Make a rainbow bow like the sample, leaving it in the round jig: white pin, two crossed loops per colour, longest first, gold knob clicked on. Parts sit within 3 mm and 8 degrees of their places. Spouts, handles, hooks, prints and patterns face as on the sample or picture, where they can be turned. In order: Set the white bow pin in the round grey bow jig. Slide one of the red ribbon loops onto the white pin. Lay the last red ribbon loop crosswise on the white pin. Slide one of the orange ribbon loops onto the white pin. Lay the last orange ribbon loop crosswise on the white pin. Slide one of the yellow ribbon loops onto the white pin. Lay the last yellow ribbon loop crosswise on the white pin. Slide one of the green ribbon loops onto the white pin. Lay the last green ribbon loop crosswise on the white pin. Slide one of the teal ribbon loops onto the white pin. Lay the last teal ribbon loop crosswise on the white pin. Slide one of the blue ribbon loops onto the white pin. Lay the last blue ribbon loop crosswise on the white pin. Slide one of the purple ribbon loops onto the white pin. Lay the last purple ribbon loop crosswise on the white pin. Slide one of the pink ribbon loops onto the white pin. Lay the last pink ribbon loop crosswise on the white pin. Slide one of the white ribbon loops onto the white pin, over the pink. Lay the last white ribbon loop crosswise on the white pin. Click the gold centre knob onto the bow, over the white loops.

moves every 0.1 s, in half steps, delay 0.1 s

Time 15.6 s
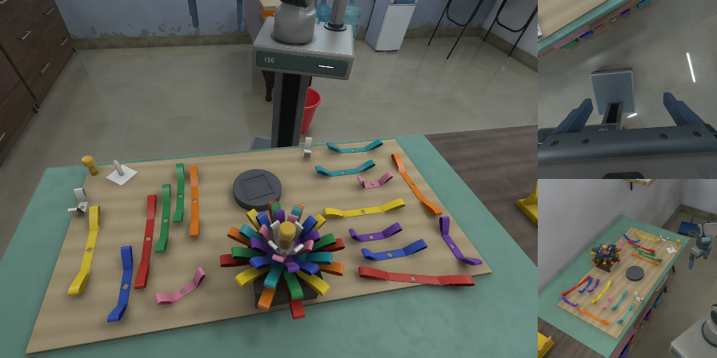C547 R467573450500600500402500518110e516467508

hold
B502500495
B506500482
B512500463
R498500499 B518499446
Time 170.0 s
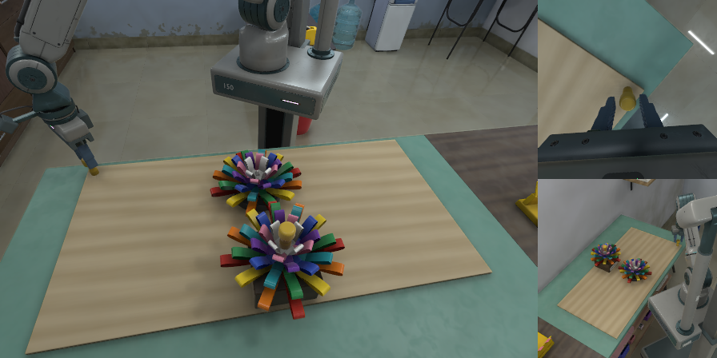C547 R393626375500600501423500564037e448506408

R500500500499500502474
hold
hold
hold
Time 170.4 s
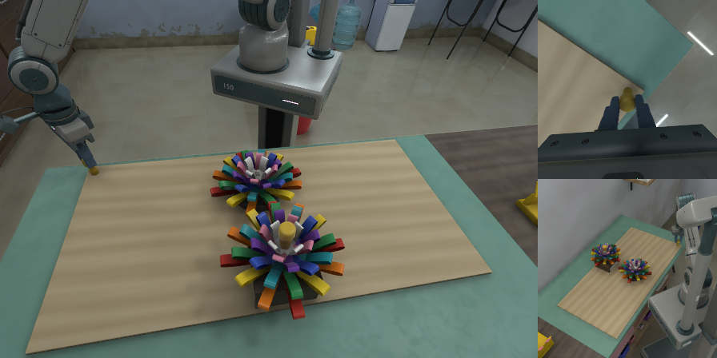C547 R393626375500600500423499564024e448506408

hold
hold
R511482499
R528466496
R559456493
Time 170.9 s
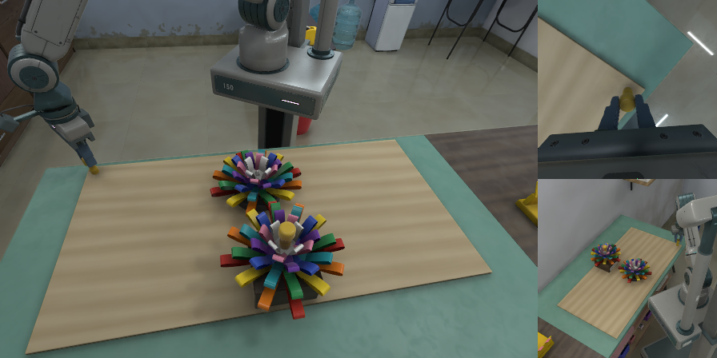C547 R394624375499600500423499564024e449505408

R587458489502498499500
R602462487
R608466487
R608468487500498500500
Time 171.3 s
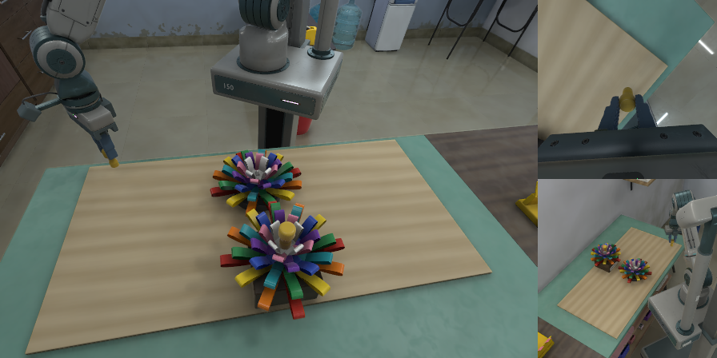C547 R415614372500600501423499564024e464492410

R608468487
R608470487
R608470487501498498500
R607470486
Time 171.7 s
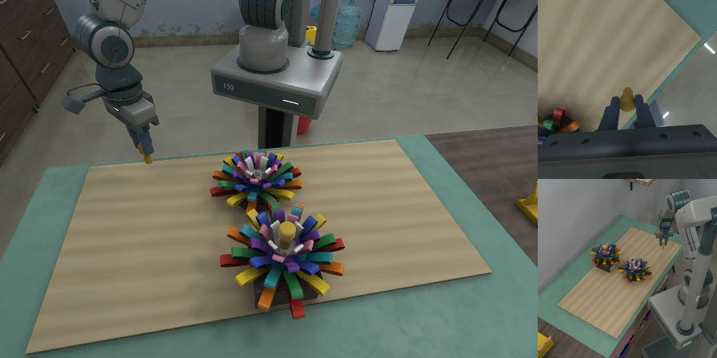C547 R436609370499600501422499563024e476486413

R607470486
R609470485500498500500
R609470485
R608470487501498498500e557482526
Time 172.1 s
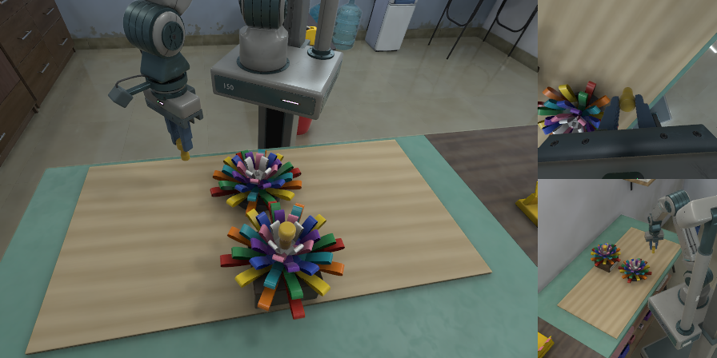C547 R461601366499600500421499562024e491479420

R608472487501498498500
R611478486
R609486485500498500500
R596506487
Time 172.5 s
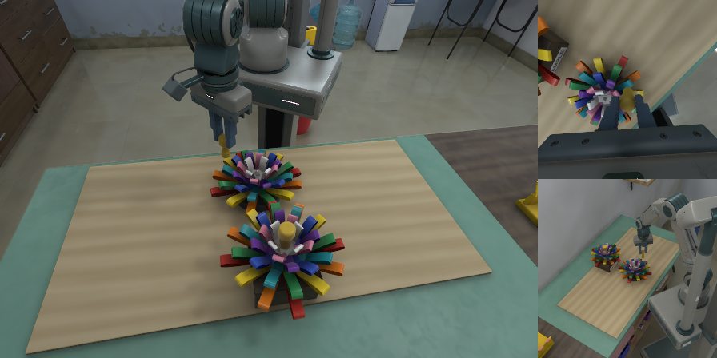C547 R482597364499600501421499561024e500476424

R578524490
R546540493501498498500
R518542497
R502526501
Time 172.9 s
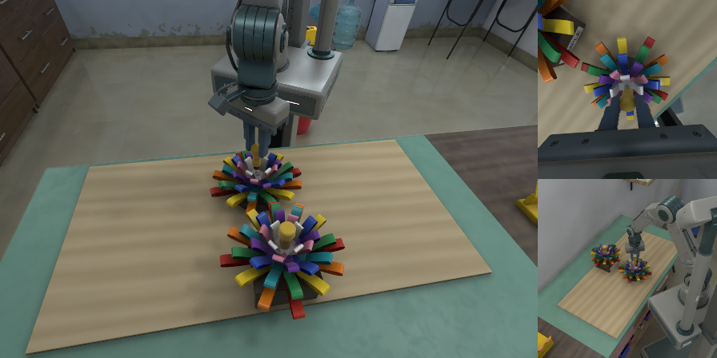C547 R496603362499600501420499560024e506478421

R499508502498500499500
R499500502
hold
hold
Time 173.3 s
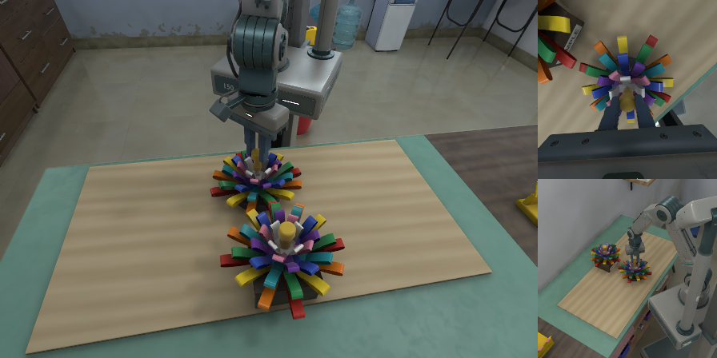C547 R496605362500600500420500560024e506479419

R500504500
R500510500
R501518498
R500522500
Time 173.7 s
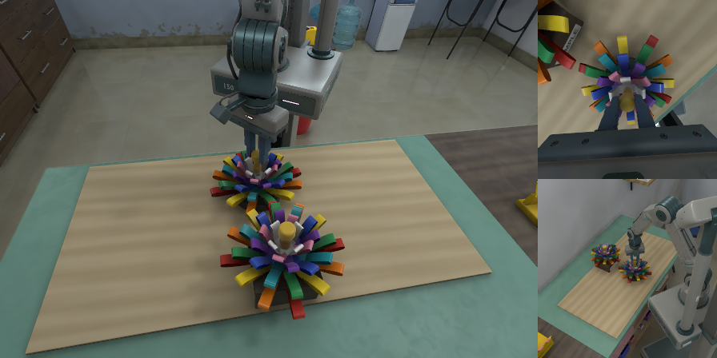C547 R496606362500600500420500560024e506480418

R500524500
R500524500
R500522500
R500528500
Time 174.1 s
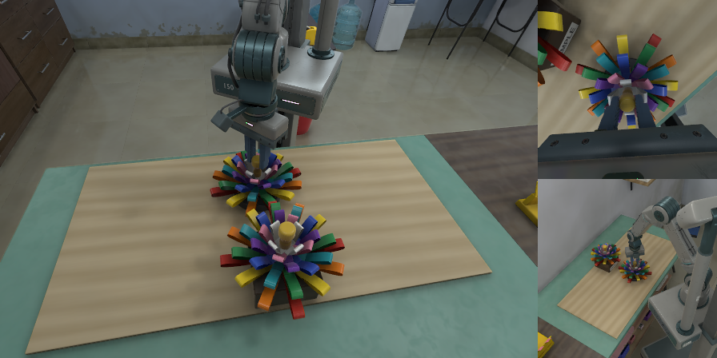C547 R496610362500600500420500560024e506481415

hold
R500526500
hold
hold
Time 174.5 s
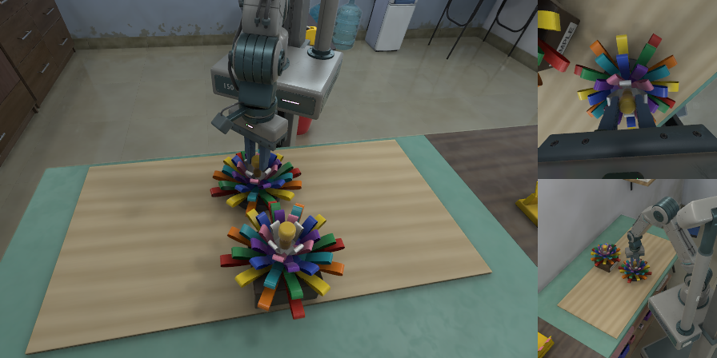C547 R496611362500600500420500560024e506482415

R500512500
R500508500
R500506500
hold
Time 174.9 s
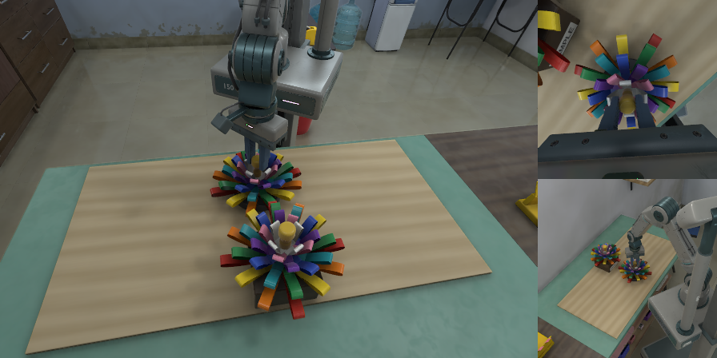C547 R496611362500600500420500560024e506482415

hold
R500500500
R500496500
hold
R500496500
hold
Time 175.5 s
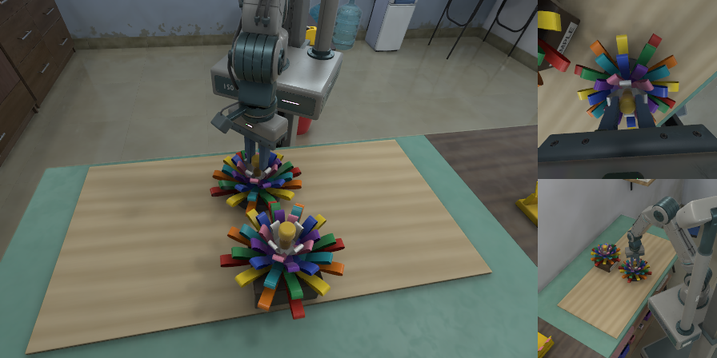C547 R496610362500600500420500560024e506482415

hold
R500502500
R500504500500500500510
R500504500500500500508
hold
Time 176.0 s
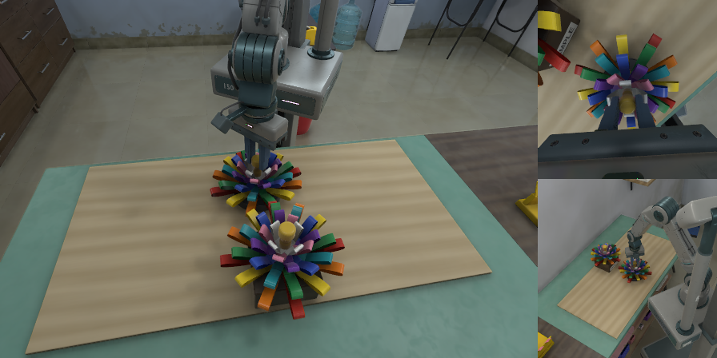C547 R496611362500600500420500560034e506482415

R500500500
R500496500
R498482499
R499462502
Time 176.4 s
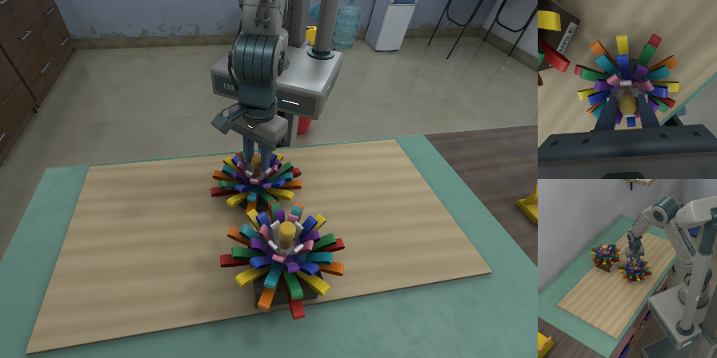C547 R496611362500600500420500560032e506482415

R500442513
R501430525500500500528
R500426542
R500428554
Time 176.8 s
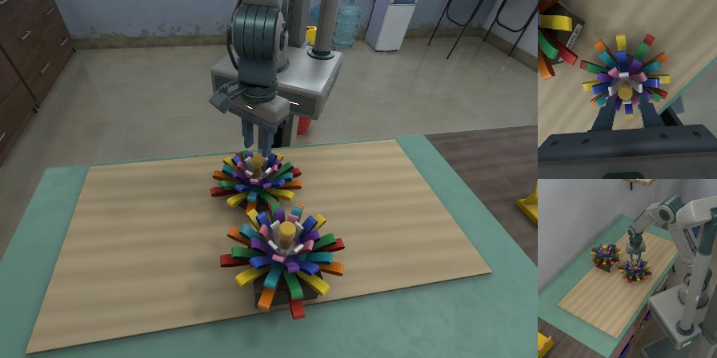C547 R496597365500600500420500560060e505474429

R500436556
R499448550
R501466538
R500480527
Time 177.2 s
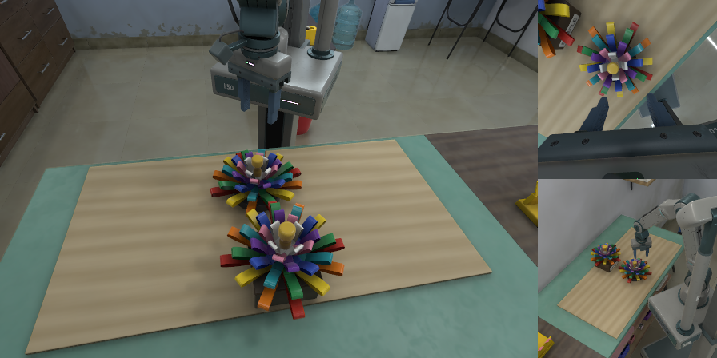C547 R496585376500600500420500560060e502469445

R499492516
hold
hold
hold
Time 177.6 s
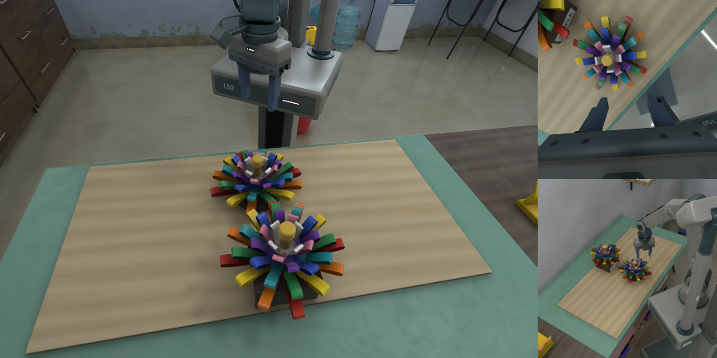C547 R496583379500600500420500560060e501468447

hold
hold
hold
hold
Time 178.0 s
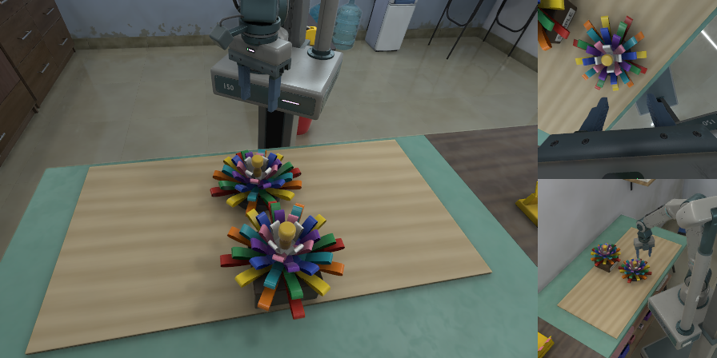C547 R496583379500600500420500560060e501468447

hold
hold
hold
hold
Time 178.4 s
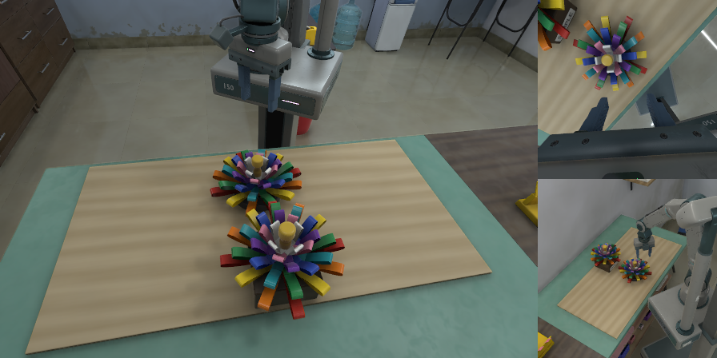C547 R496583379500600500420500560060e501468447

done
